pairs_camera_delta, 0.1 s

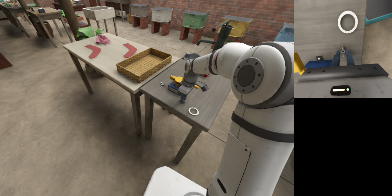R 222 8 694, 0 69 72, -66 55 -52, 18. Base. Camera 536, 0 -70 -72

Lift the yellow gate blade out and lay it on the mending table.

position x=+3 y=-20 z=-17 rotation rx=+2.5 ry=-2.2 rz=+2.1 grip=+18 | base forward=+0 left=+0 turn_left=+0.0
